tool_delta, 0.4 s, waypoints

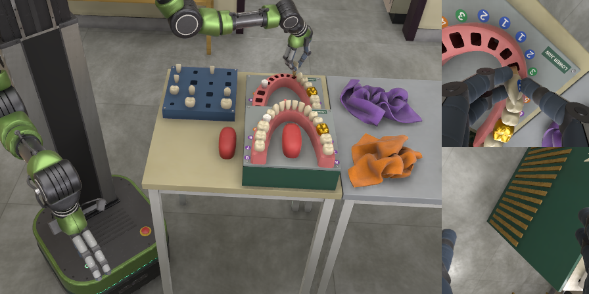R -290 990 610, 33 85 -41, 53 -53 -67, 126, tips 0 -75 146, 12 74 147, -12 74 147. L 283 1055 1471, -1 100 0, 86 1 51, 8, tips 0 13 145, 12 -11 146, -12 -13 146. Base. Camera 1153, 1 71 70, 100 -1 0

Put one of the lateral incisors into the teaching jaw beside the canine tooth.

R500500500500500500500 L501500531501499500492t500490496i500509497m500509497 B500500500
